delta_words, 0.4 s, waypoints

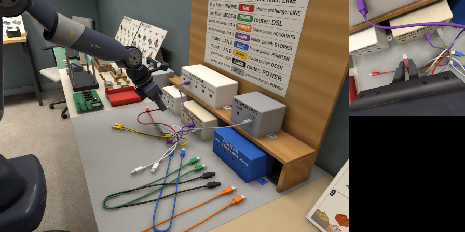R -44 389 792, 44 87 22, 44 0 -90, 13. Base. Camera 486, 0 48 88, 100 -1 0

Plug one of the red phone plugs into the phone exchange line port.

R right 26 down 40 away 14 tipaway 0 close 13 B500500500
